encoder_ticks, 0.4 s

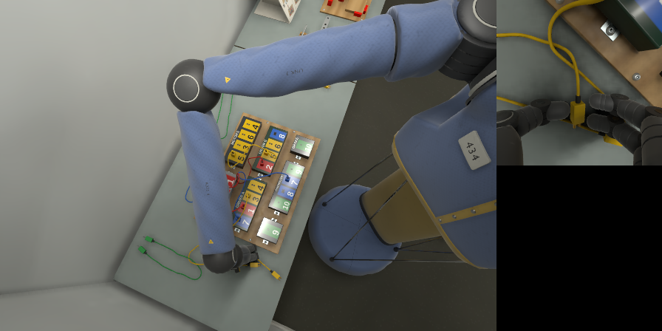R joints 83 22 -122 95 -56 -10 -11, 691 -75 852, 0 0 -100, -99 11 0, 23, tips 0 -24 158, 15 22 159, -15 22 160. Torso joints 938. Base. Camera 607 -16 2005, -8 -31 -95, -92 38 -5
2988,2294,657,3129,1416,1931,1917,23,0,-24,158,15,22,159,-15,22,160,938,0,0,2048

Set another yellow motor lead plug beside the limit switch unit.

2988,2294,656,3128,1416,1930,1918,10,0,-17,159,15,15,160,-15,14,160,938,0,0,2048
